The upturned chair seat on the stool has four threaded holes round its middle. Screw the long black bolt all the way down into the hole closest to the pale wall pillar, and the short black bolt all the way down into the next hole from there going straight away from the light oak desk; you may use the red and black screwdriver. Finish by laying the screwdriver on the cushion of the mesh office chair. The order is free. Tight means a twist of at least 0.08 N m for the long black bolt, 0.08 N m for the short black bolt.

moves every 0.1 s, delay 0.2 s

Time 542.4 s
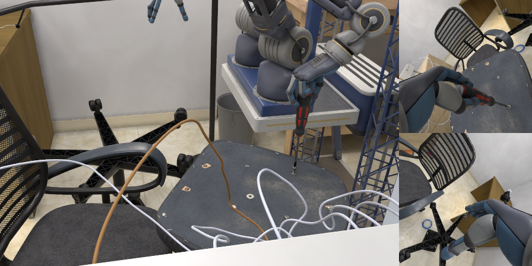C531 R478583554500600500402500482081t513490603i518589604m503590605r489590602e562506608 L560604462496600498593505535021t513479604i520447605m506445605r492464547e519526498

L501501501500539500500
L502500502500554500500e524495485
L502501501500559500500
L503501501500559500500e508503488
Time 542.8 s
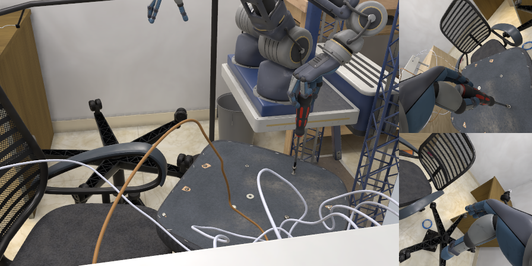C531 R478583554500600500402500482081t513490603i518589604m503590605r489590602e562506608 L560604463495600498600505508021t513479604i520447605m506445605r492464547e526525495

L503500501500559500500
L502500500500559500500
L502501499500559500500e489503505
L502500499500556500500
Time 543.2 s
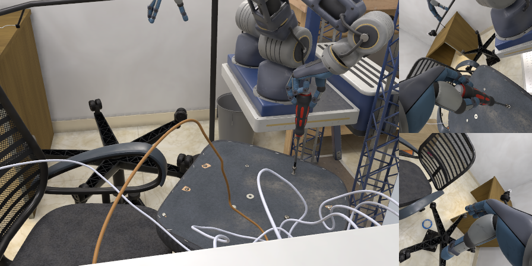C531 R478583554500600500402500482081t513490603i518589604m503590605r489590602e562506608 L561605463496600502570504429021t513479604i520447605m506445605r492464547e528525493

L501500499500553499500e486498516
L501501499500544499500e476505515
L501500500500525500500e479508508
hold
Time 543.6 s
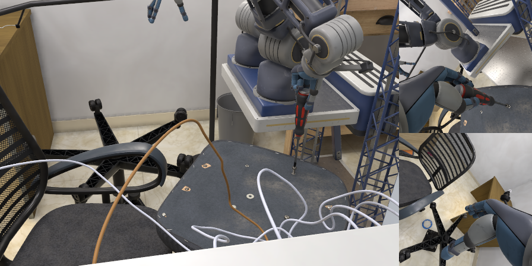C531 R478583554500600500402500482081t513490603i518589604m503590605r489590602e562506608 L562605463500600504497504400021t513479604i520447605m506445605r492464547e520526498

L501500501500501500500
hold
L501500500
L501499500
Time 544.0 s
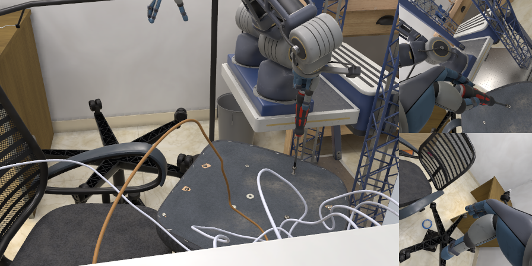C531 R478583554500600500402500482081t513490603i518589604m503590605r489590602e562506608 L562605463500600505483505401021t513479604i520447605m506445605r492464547e518527499

L501498501500493500500
L500498501500471500500
L500499501500451500500
L500499501500443500500e507511477
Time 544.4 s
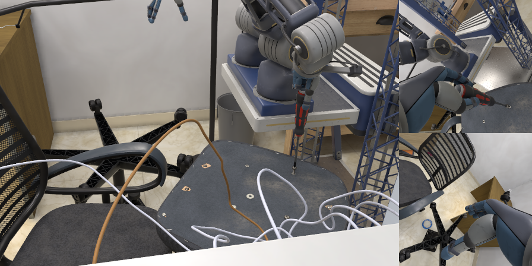C531 R478583554500600500402500482081t513490603i518589604m503590605r489590602e562506608 L561604463500600505502505400021t513479604i520447605m506445605r492464547e519528496

L500499501499442501500e512502486
L500499501499443501500e523486500
L500499501500443501500e522481510
L499499501500442500500
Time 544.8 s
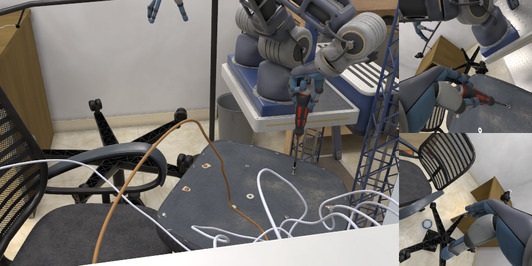C531 R478583554500600500402500482081t513490603i518589604m503590605r489590602e562506608 L561604463496600502577504437021t513479604i520447605m506445605r492464547e525528491

L499499500500442500500e492496513
L499499499500442500500
L500499499500450500500e475507513
L500500500500472501500
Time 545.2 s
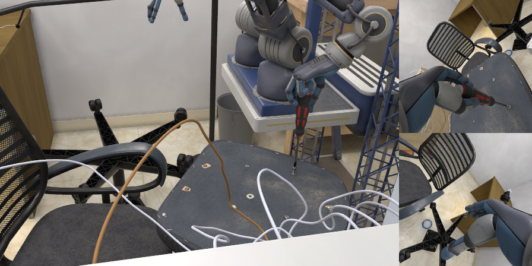C531 R478583554500600500402500482081t513490603i518589604m503590605r489590602e562506608 L560604462496600498598504519021t513479604i520447605m506445605r492464547e523525497

L501501501500498500500
L502501501500528500500e516495492
L502501501500550500500
L502500501500558500500e520498485
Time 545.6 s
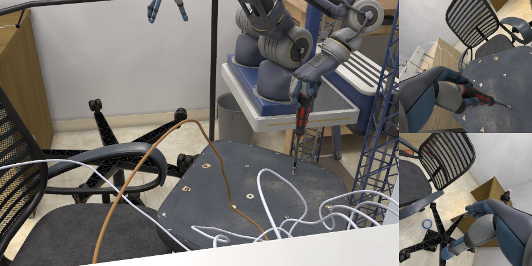C531 R478583554500600500402500482081t513490603i518589604m503590605r489590602e562506608 L560605462496600498596505527021t513479604i520447605m506445605r492464547e522525497

L502500501500559500500
L502501501500559500500e503503491
L502500500500559500500
L502500500500559500500e493502503
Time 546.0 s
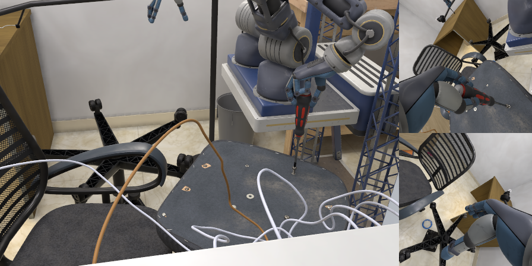C531 R478583554500600500402500482081t513490603i518589604m503590605r489590602e562506608 L561605463496600502583504444021t513479604i520447605m506445605r492464547e528525492

L502501500500558500500e487503509
L502500499500554499500
L502500499500549499500e481502517
L501500499500533500500e478506511
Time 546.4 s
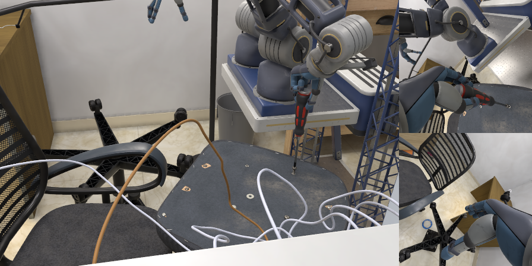C531 R478583554500600500402500482081t513490603i518589604m503590605r489590602e562507608 L562605463499600504513504401021t513479604i520447605m506445605r492464547e524525496

L500500500501514500500
hold
hold
L501499500
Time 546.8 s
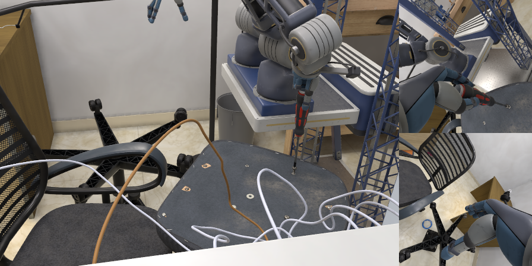C531 R478583554500600500402500482081t513490603i518589604m503590605r489590602e562506608 L562605463501600505483505402021t513479604i520447605m506445605r492464547e518527499

L501498500499495500500
L501498501499475500500
L500499502500454500500e504511478
L500499502500444501500
L500499501500442501500
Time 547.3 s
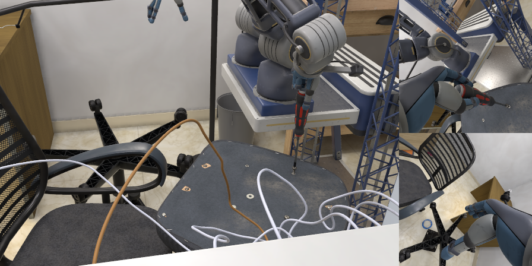C531 R478583554500600500402500482081t513490603i518589604m503590605r489590602e562506608 L562604463500600504508504400021t513479604i520447605m506445605r492464547e519529494

L500499501499442500500e521489497
L499499500499443500500e524480509
L499499501500443501500
L499499500500442501500
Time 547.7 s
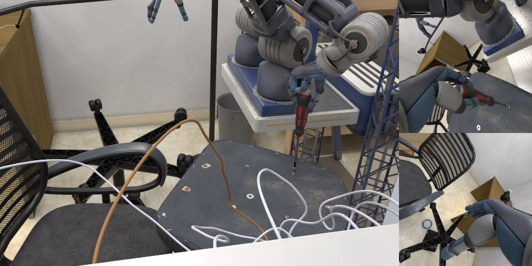C531 R478583554500600500402500482081t513490603i518589604m503590605r489590602e562506608 L561604463496600501581504442021t512479604i520447605m506445605r492464547e527526492

L499499499500442500500e482502514
L500499499500446500500
L500500500500467500500
L501501501500493500500e495503501
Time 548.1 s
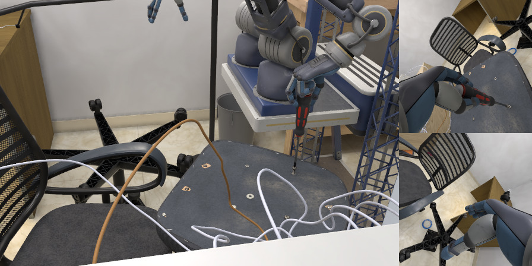C531 R478583554500600500402500482081t513490603i518589604m503590605r489590602e562506608 L560604462496600498597505525021t512479604i520447605m506445605r492464547e521526498

L501501501500523500500
L501501501500546500500t501479494i500504499m499517492e523495485
L502500501500557500500
L503500501500560500500e513501486
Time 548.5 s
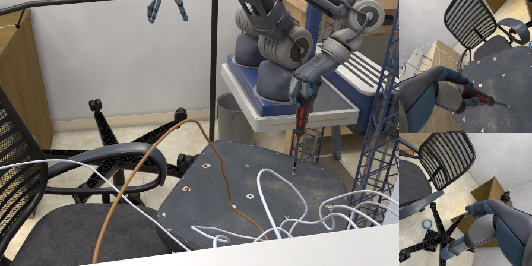C531 R478583554500600500402500482081t513490603i518589604m503590605r489590602e562506608 L560605462496600498598505521021t513479604i520447605m506445605r492464547e524525496

L503501501500560500500
L502501501501559500500
L502500500501559500500e495502502
L502500499500558500500e486504507
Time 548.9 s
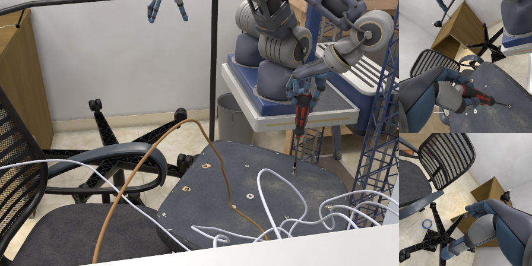C531 R478583554500600500402500482081t513490603i518589604m503590605r489590602e562506608 L561605463496600502579504439021t513480604i520448605m506445605r492464547e528525493

L502501499500555500500
L502501499500552500500e483500517
L501500499500537500500e478506513
L500500500501517500500
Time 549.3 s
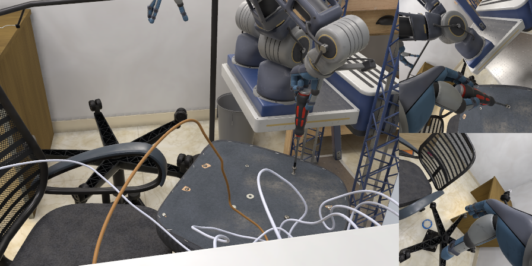C531 R478583554500600500402500482081t513490603i518589604m503590605r489590602e562506608 L562605463499600504508504400021t513480604i520448605m506445605r492464547e522525498

hold
L501500500500501500500
hold
hold
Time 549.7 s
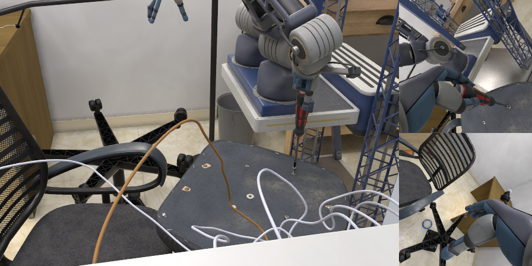C531 R478583554500600500402500482081t513490603i518589604m503590605r489590602e562506608 L562605463500600505484505401021t513480604i520448605m506445605r492464547e518526499

L501499501
L501498501500485500500
L500499501500462500500e502510480
L500499501500447500500
L500499501500442501500
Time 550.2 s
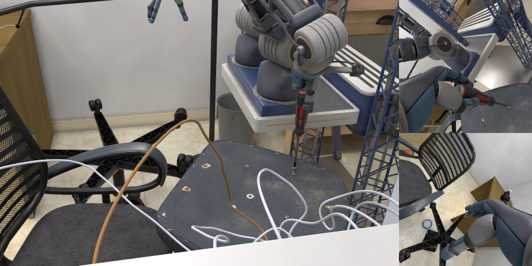C531 R478583554500600500402500482081t513490603i518589604m503590605r489590602e562506608 L561605463500600504510505401021t513480604i520448605m506445605r492464547e519528495

L500499501499442501500e516496491
L499499501499443500500e524483505
L499499501500443500500
L499499501500442501500
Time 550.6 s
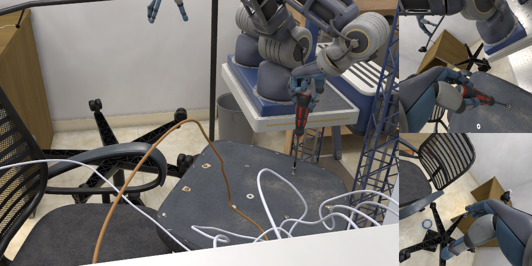C531 R478583554500600500402500482081t513490603i518589604m503590605r489590602e562506608 L561605463496600501583504444021t513480604i520448605m506445605r492464547e526527492

L499499500500442501500e488499513
L500499499500443500500
L500499499500458500500t502478493m498517492
L500501500500481501500
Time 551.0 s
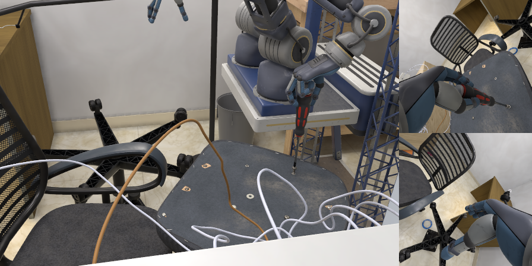C531 R478583554500600500402500482081t513490603i518589604m503590605r489590602e562506608 L560605462496600498596504527021t513480604i520448605m506445605r492464547e522525497

L501501501500511500500e506500494
L502501501500539500500
L502501501500554500500e524496484
L502500501500559500500
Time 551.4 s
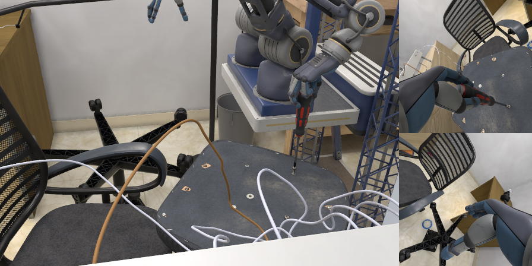C531 R478583554500600500402500482081t513490603i518589604m503590605r489590602e562506608 L560605462496600498598505519020t514480604i520448605m506445605r492464547e524525497

L502500501500560500500e508503489
L502501501500560500500
L502501500501559500500
L503500499501559500500t499479493m499516493e489503504
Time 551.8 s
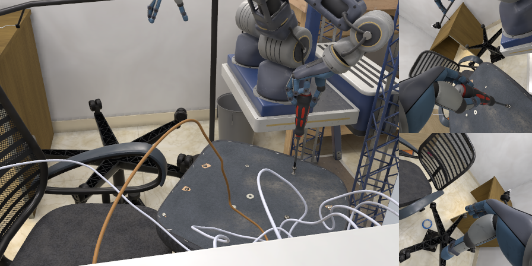C531 R478583554500600500402500482081t513490603i518589604m503590605r489590602e562506608 L561605463496600502577504437020t515479604i520448605m505445605r492464547e528525493

L503500499500557500500e484503509
L501500499500553500500
L501501499500544500500e479503516
L501500499500526500500
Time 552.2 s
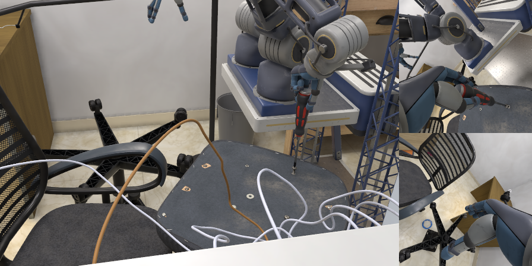C531 R478583554500600500402500482081t513490603i518589604m503590605r489590602e562506608 L562605463500600504506504400020t515479604i520448605m505445605r492464547e523525497

Le490505503
hold
Lt498479493
L501500501500498500500
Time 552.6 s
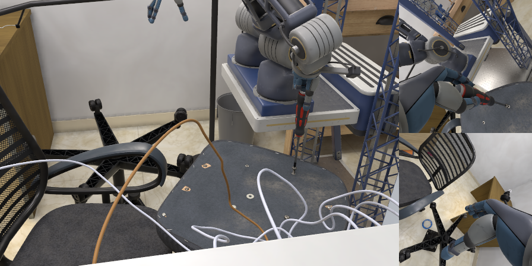C531 R478583554500600500402500482081t513490603i518589604m503590605r489590602e562506608 L562605462501600504484504401020t515479604i520448605m505445605r492464547e518527499

L501499501500492500500
L501498501500481501500
L500498501500464501500
L500499501500449500500
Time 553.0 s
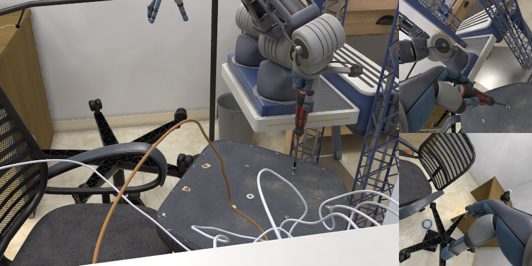C531 R478583554500600500402500482081t513490603i518589604m503590605r489590602e562506608 L562605463500600504498504400020t513479604i520448605m505445605r492464547e519527497

L500499501500443500500e506509480
L500499501500442501500e513498491
L499499501500443501500e525482506
L499499501500443500500
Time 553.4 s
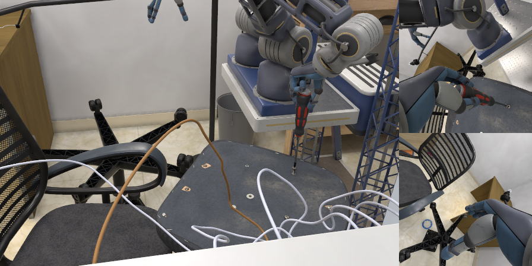C531 R478583554500600500402500482081t513490603i518589604m503590605r489590602e562506608 L561605463497600502571504430020t513479604i520448605m505445605r492464547e523529490

L499499500500442500500
L499499499500442500500
L500499499500442501500e476504516
L500499500500450501500
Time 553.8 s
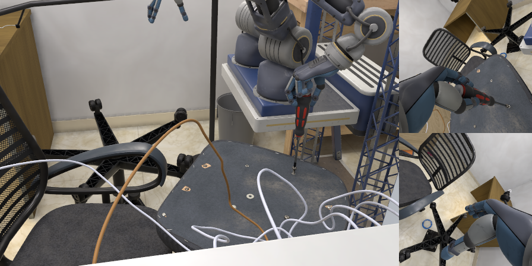C531 R478583554500600500402500482081t513490603i518589604m503590605r489590602e562506608 L560605462496600499599504509020t513479604i520448605m505445605r492464547e525524496

L500500500499472500500
L501501500500498500500
L501501501500528500500e519493489
L501501502500550500500
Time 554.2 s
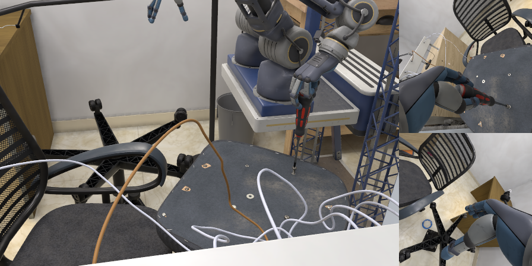C531 R478583554500600500402500482081t513490603i518589604m503590605r489590602e562506608 L560605462496600497586505551020t513479604i520448605m505445605r492464547e517527500

L502501502500558500500e526495483
L503501501500560500500
L503500501500560500500e507504488
L502500500500560500500
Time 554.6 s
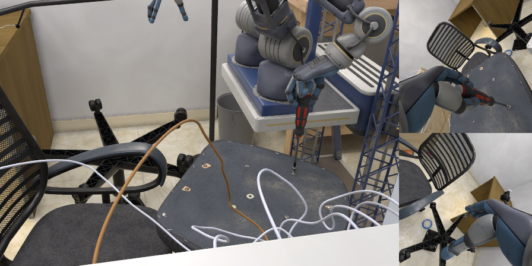C531 R478583554500600500402500482081t513490603i518589604m503590605r489590602e562506608 L561605463495600500597505475020t513479604i520448605m505445605r492464547e528524494

L502501500500560500500
L502501500500560500500e488503505
L502500499500560500500
L502500499501553500500
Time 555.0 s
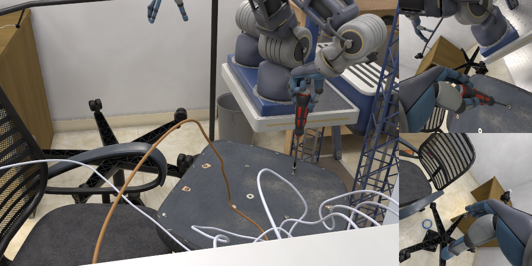C531 R478583554500600500402500482081t513490603i518589604m503590605r489590602e562506608 L561605463497600503543504410020t513479604i520448605m505445605r492464547e526525494

L501499499501531500500
L500498499500503500500
L501498500500473500500
L501499501500452500500
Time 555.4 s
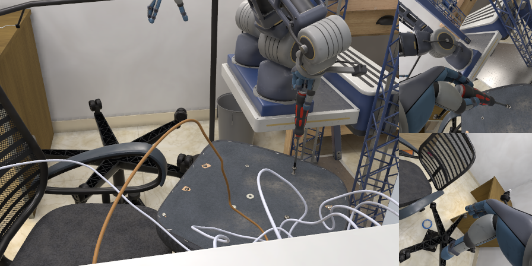C531 R478583554500600500402500482081t513490603i518589604m503590605r489590602e562506608 L561605463500600504500504400020t513479604i520448605m505445605r492463547e524524498

L500499501500444500500
L499499501500443501500
L499499501500442501500
L499499501500442500500
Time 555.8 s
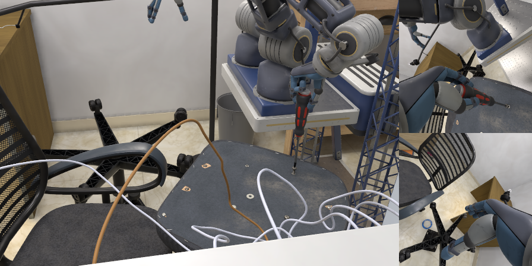C531 R478583554500600500402500482081t513490603i518589604m503590605r489590602e562506608 L561605463496600503571505430020t513479604i520448605m505445605r492464547e527525492

L499499500500443500500e493498511
L499499499499443500500
L500499499500442500500e474505516
L500499500500449501500t500480494i499504498
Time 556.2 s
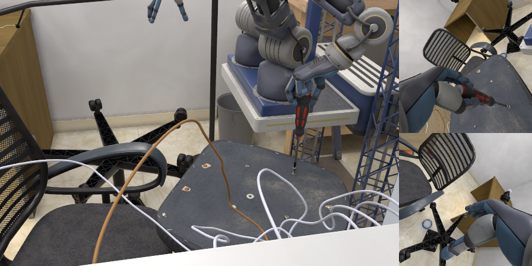C531 R478583554500600500402500482081t513490603i518589604m503590605r489590602e562507608 L560605463496600499599504509020t513479604i520448605m505445605r492464547e525524497

L500500500499471500500
L501501500500499500500e498502498
L502501501501529500500e520494488
L502501501500550500500
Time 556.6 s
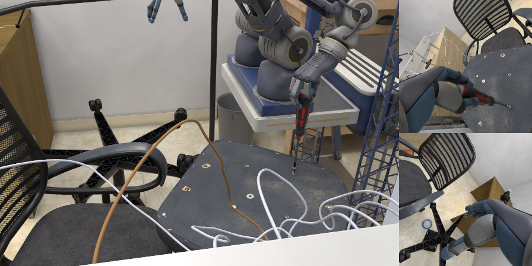C531 R478583554500600500402500482081t513490603i518589604m503590605r489590602e562506608 L560605462496600497586505551020t513479604i520448605m505445605r492464547e517527500

L502501501500558500500e526495484
L502500501500559500500
L502501501500560500500e507503488
L502501501500560500500
